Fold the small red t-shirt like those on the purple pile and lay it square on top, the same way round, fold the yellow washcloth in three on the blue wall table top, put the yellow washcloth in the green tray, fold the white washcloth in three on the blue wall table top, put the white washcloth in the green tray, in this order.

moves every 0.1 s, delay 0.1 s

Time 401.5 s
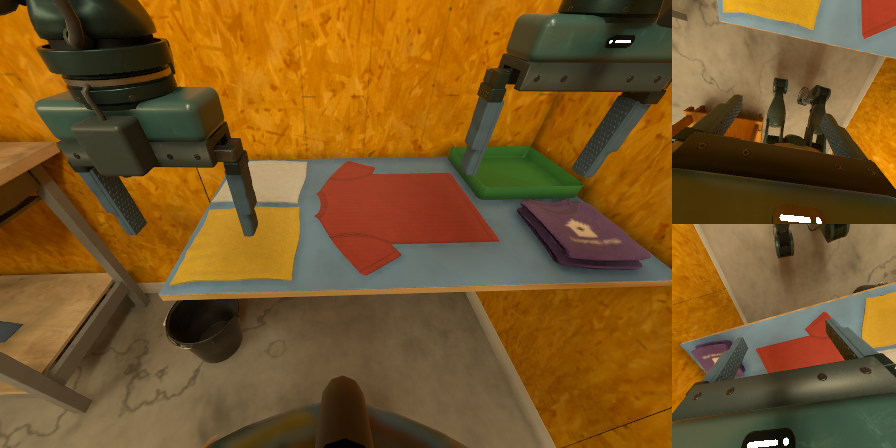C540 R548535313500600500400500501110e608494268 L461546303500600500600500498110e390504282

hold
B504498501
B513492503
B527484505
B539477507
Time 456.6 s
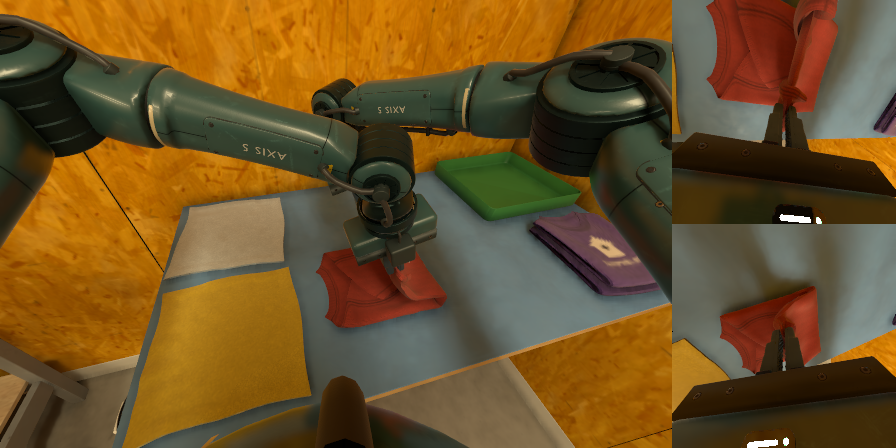C540 R514583354530595493593472523006e553518308 L522584321523595520593473523006e436514309

hold
R498502499500500499500 L498502499500500499500
R496504499501500497500 L497504499501500497500
R494506498501500496500 L494507498501500496500
R493508498501500495500 L492508498501500494500
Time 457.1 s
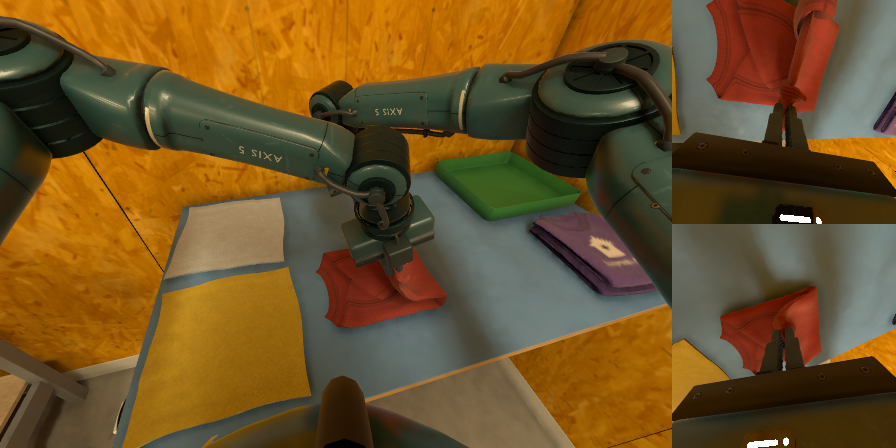C540 R514584354531595494593471522006e552518308 L522585321524595521593471523006e435514309

R491511498501500493500 L491511497501500493500
R489513498502500491500 L489513497502500492500
R489514497502500491500 L489514497502500491500
R489515497502500492500 L489515497502501491500
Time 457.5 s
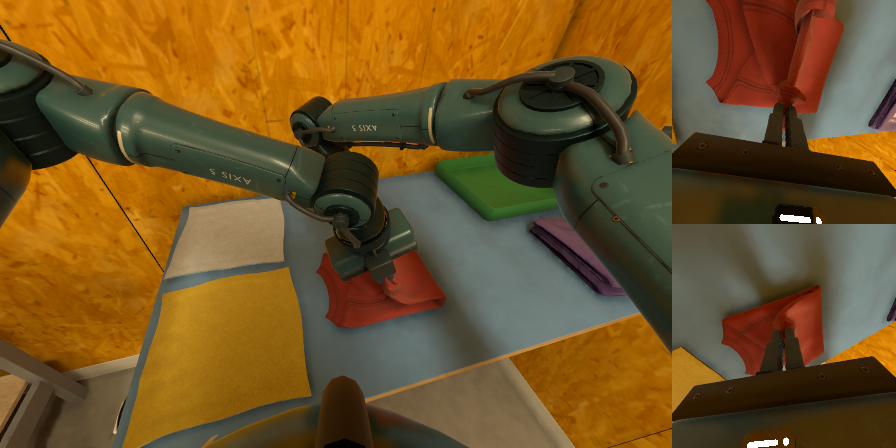C540 R510588353540591495590462522006e544521308 L518589319533592523590462522006e427518309

R490515498503500492500 L490516497502501492500
R490515498503500492500 L490516497502500492500
R490515498502500492500 L490516497502500492500
R491516498502500492500 L491516498502500493500
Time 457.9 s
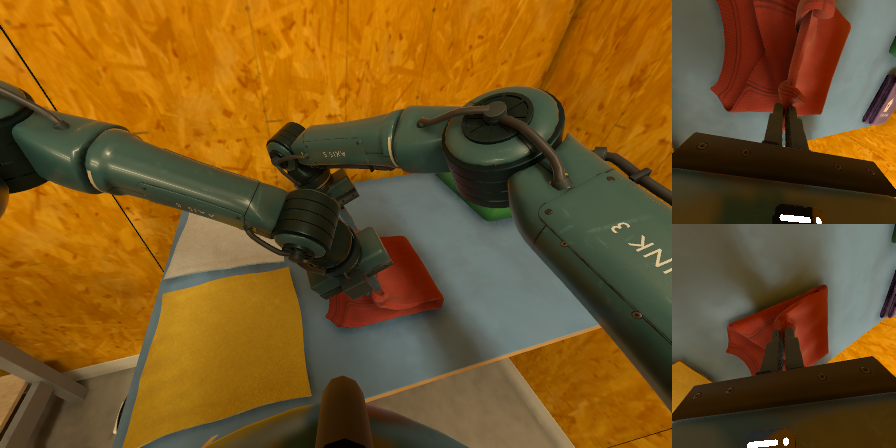C540 R506595352550586498585451520006e534527307 L514595318544586525585451520006e418524308

R493515498502499494500e483519497 L493514499501500494500
R495513499501499496500e488519497 L495512498501500495500e489513498
R496509499501500497500 L496509499
R497506499501500497500 L497506499500500498500
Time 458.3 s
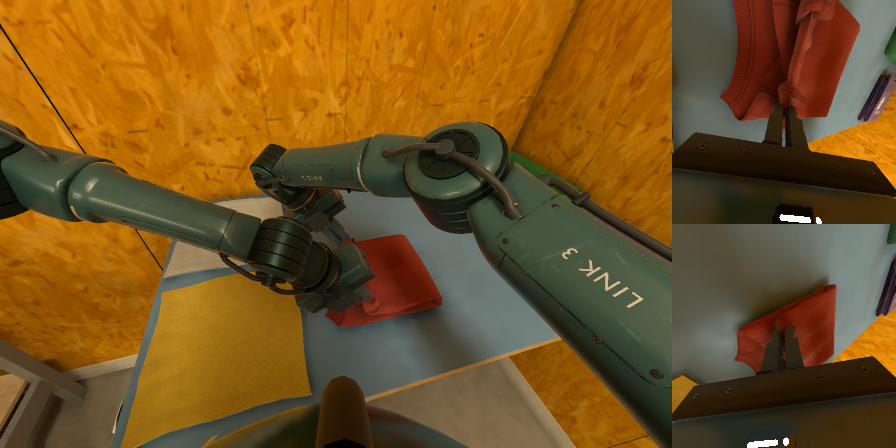C540 R503600351558582500580443520006e527534305 L511600317552581527580443519006e411531307

L498505499
L499502500500500499500
L500500500500500500490
hold
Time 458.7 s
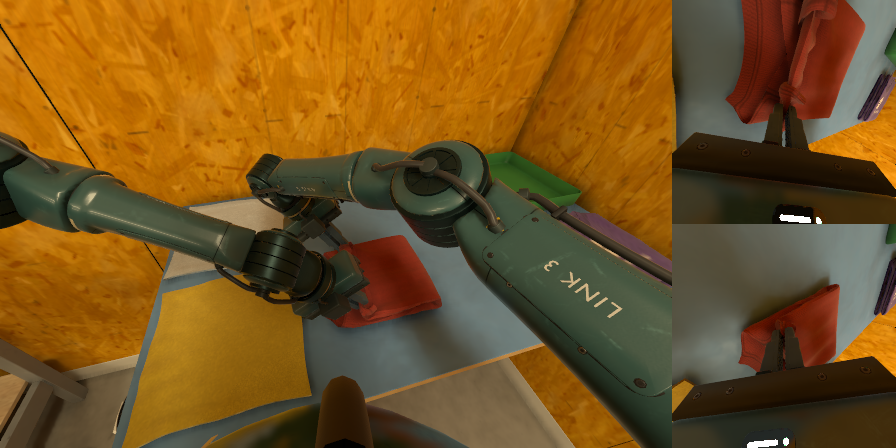C540 R502602351560580501578441519006e525537305 L510603317553580527579441519006e410533307

hold
hold
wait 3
R499502500498500506510 L500501500499500505511
R499503500497500512528 L500502500498500511529
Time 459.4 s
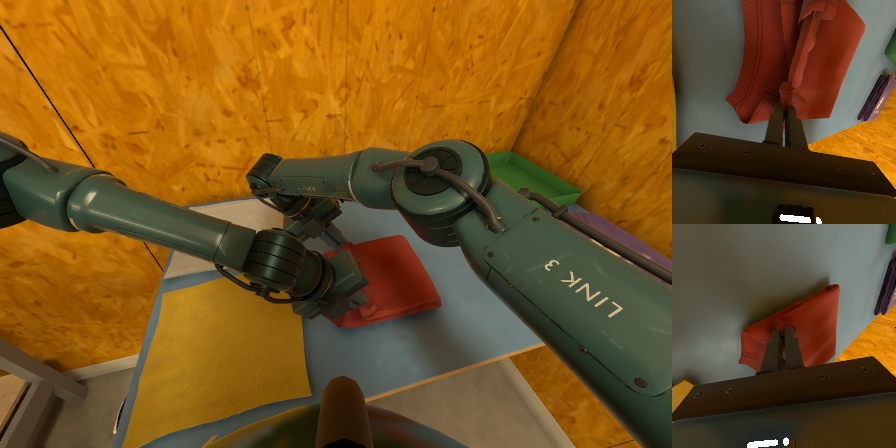C540 R502602351560580501579441519006e525537305 L510603317553580527579441519005e410533307

R501501501496500516500 L500501500496500516500
R500500500496500517531 L500501500496500518534
R500500500495500519500 L500500500496500519500
R501501500495500519529 L501500500495500519532
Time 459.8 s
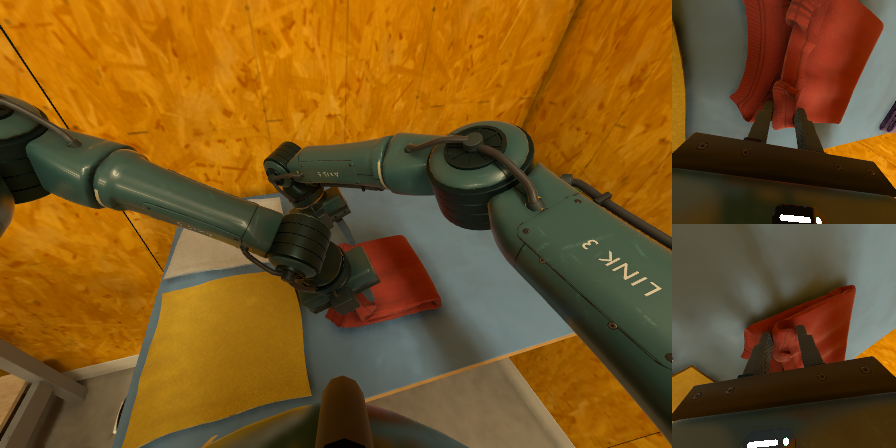C540 R502603351543590496589459522039e535533308 L510604317536590523589459521036e420525309

R502500501495501519500 L501499501495500519500
R501500500495500519523 L501500500495500519526
R501501500496500519500 L501501500496500519500
R501502499496500519507 L501502500496500518510
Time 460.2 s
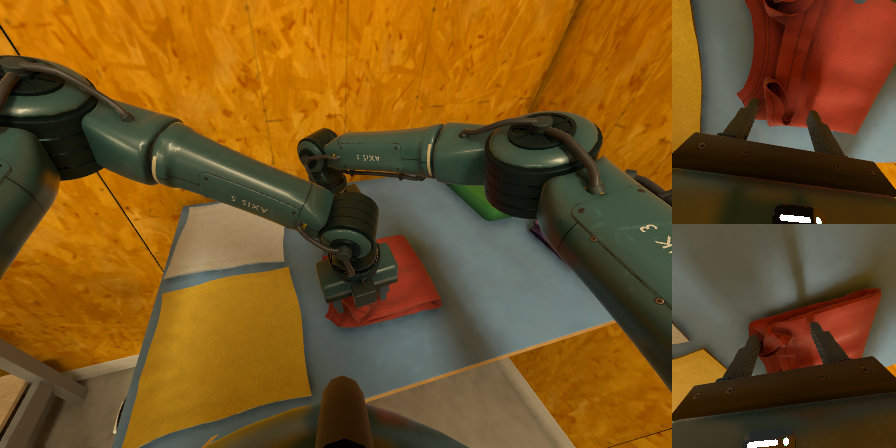C540 R502603351517598489596486524075e550532310 L510603317510598517596486523072e435520311

R500503500496500517500 L501502500496500516500
R499503500496500514496 L499502499496500514496e529499498
R495502499497500509500 L495502499498500510500
R491501497498500505488 L491501498499500505492
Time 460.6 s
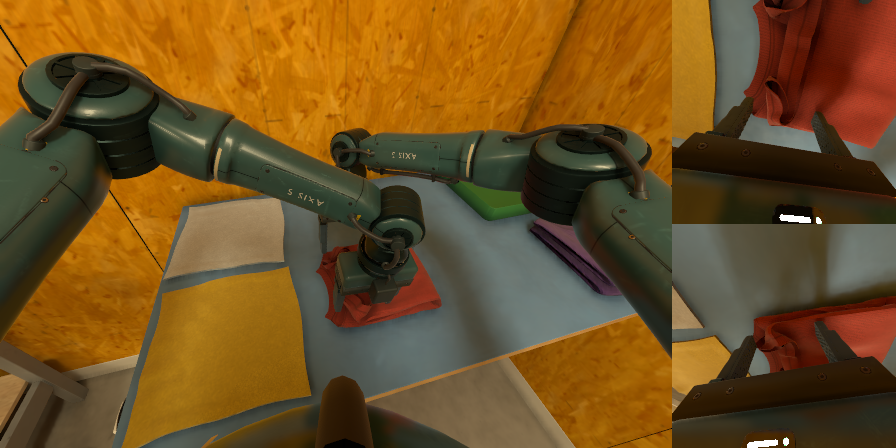C540 R502604351493598484597511524082e561535311 L510604317486599511597511523079e448520311

R486501496500500502500 L486502497
R482502496500500501492 L482502496500500500492
R480502495500500500500 L480501496
R479501495500500500494 L480501495500500500494
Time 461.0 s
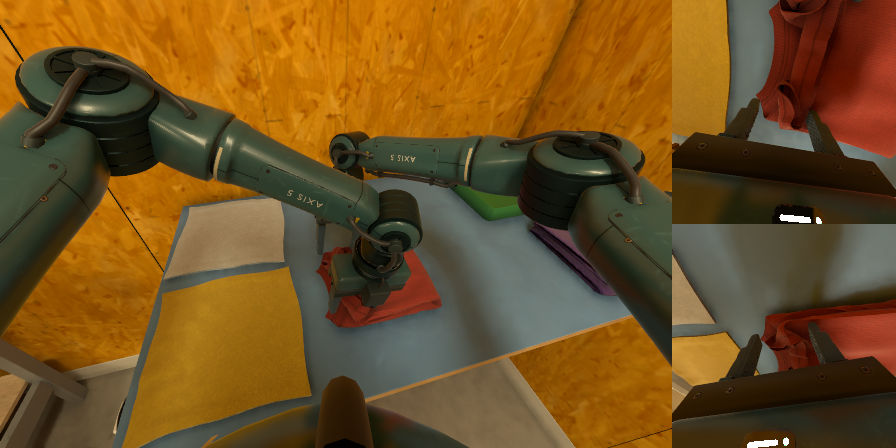C540 R497604350488598483596516524062e560536311 L505605316482598510596515523062e446519311

R479500495 L480501495
R479500495500500500496 L479500495500500500496
R481499496 L480499495
R483497496 L482497496
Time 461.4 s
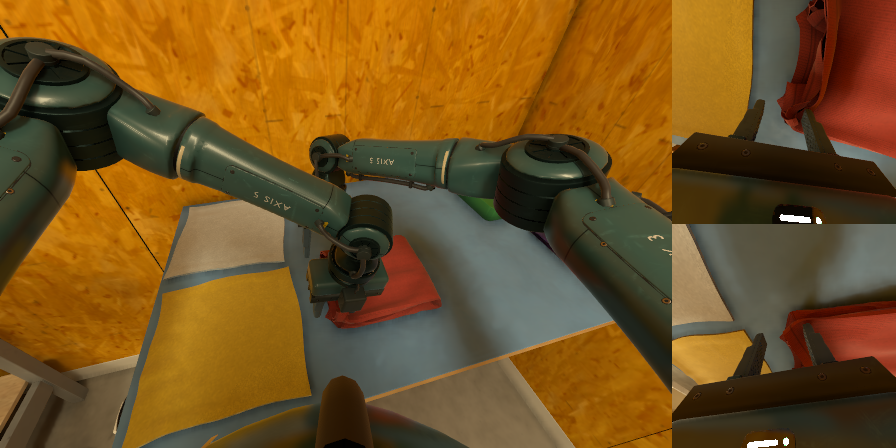C540 R488605347488598483596516524052e553537311 L496605314482598510596515523052e439518310

R487490497501500499500 L487490497
R490481498501500498500 L490481498500500499500
R494472499501500497500 L495472498501500497500
R498467499501500496497 L498467499501500496497
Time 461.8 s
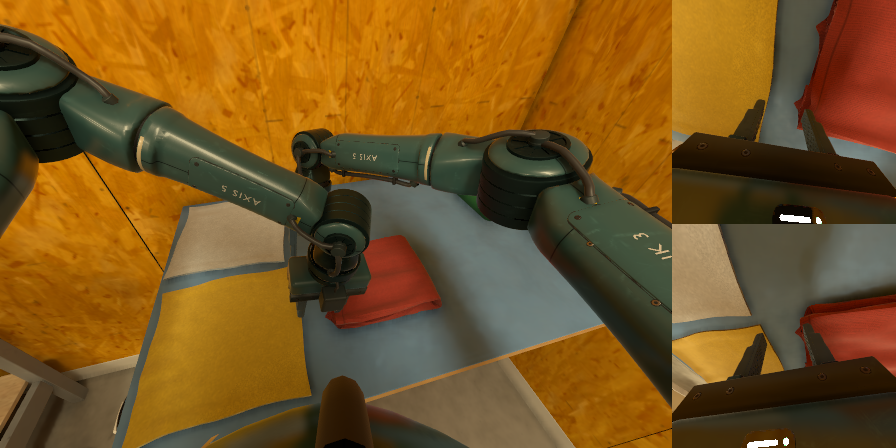C540 R482601346490598483596514524052e548535311 L490601313483598510596514523052e432515309

R502467500501500495500 L502467500501500495500e486482490
R504471501501500495500 L504471500501500495500
R504479501501500496500 L504479500501500496500
R503485501 L503486501
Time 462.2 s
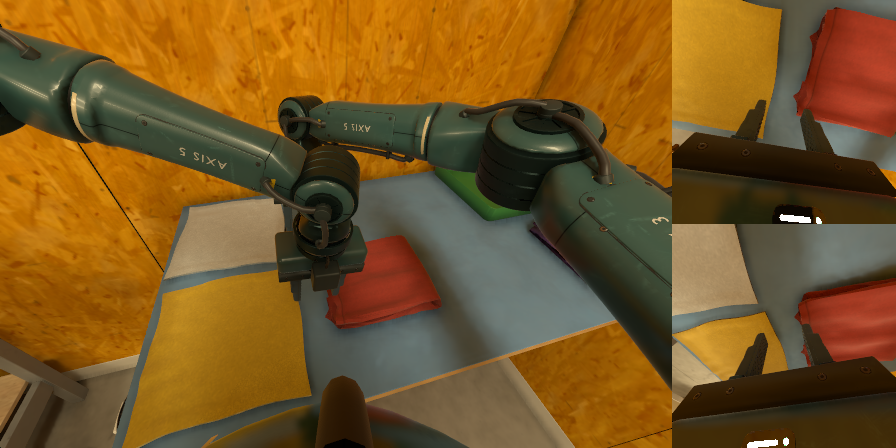C540 R483588346496599485597508524049e545528309 L491588313490599512597507523049e426508305

R501493500500500499500 L501493501
hold
R500500500
hold
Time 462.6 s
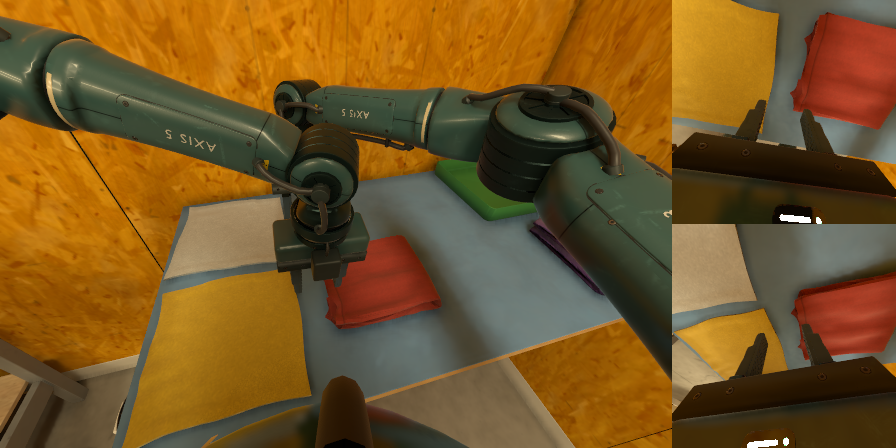C540 R483584346498599485597506524049e545526309 L491584313491599512597506523049e424506304

hold
L500500500500500499500
R503500500
R508500501
R516500502
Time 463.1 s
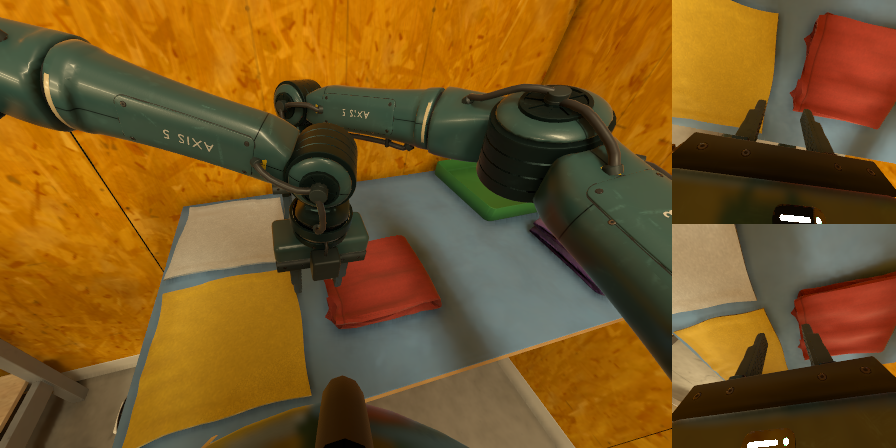C540 R484584346498599485597506524049e545526309 L491584313492599512597505523049e424507304

R522500502501500501500
R530501502501500502500
R536501502502501502500
R540501501502501502497
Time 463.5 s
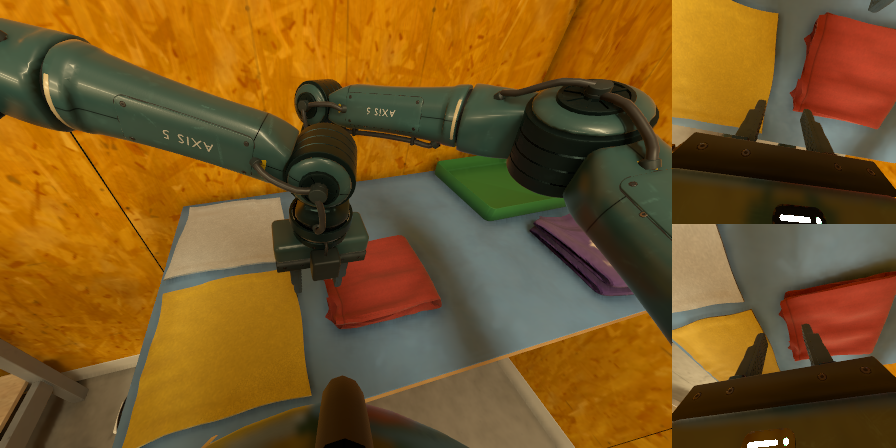C540 R492584347497599486597507524049e555525310 L491584313492599512597505523049e424507304

R541501500501500502500
R541502498501500502500
R540502498502500502500
R540503497502500502500
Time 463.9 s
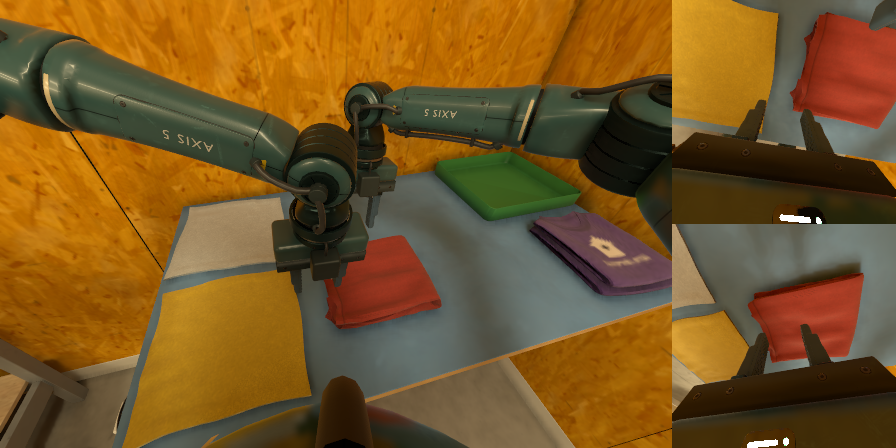C540 R509585347493599489597509523046e573524307 L491584313492599512597505523049e424507304

R540506496502500502500e538499486
R539510494502500503497
R536515493503500503500
R532518492502501502500
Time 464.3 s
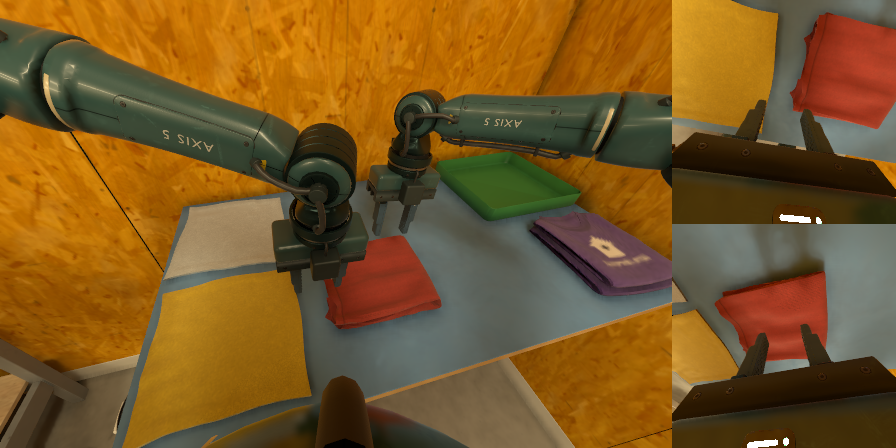C540 R526587346490599493596512524043e589524302 L491584313492599512597505523049e424507304

R526517492502501502500
R520514493
R515511495501500501500
R509507497
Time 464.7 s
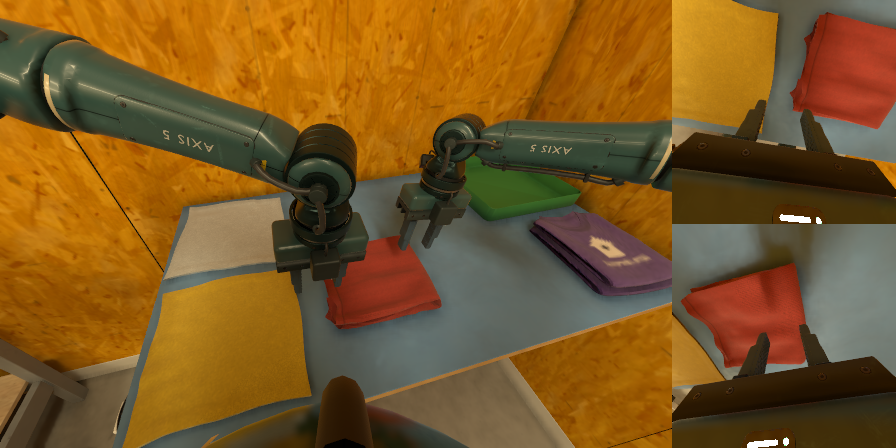C540 R537594343487599496596514523043e601528296 L491584313492599512597505523049e424507304

hold
hold
hold
R500507500
